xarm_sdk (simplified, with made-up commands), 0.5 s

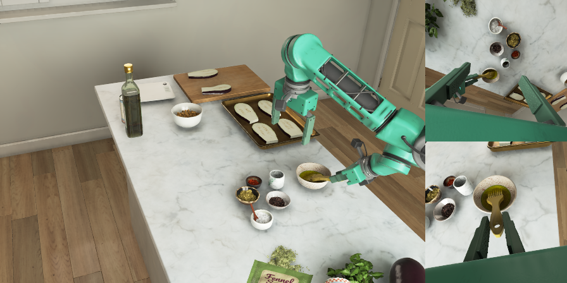R 348 235 74, 67 26 -69, 35 -93 0, 26. L 334 432 306, 12 -6 -99, 95 31 9, 104. Base. Camera -579 1033 960, 78 -31 -55, -36 -93 2
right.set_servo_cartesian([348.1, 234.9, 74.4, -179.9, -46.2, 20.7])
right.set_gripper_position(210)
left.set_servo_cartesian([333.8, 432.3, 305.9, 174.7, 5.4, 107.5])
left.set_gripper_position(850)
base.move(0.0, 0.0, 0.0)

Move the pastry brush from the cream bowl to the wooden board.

right.set_servo_cartesian([347.9, 233.8, 87.5, -179.9, -46.2, 20.7])
right.set_gripper_position(3)
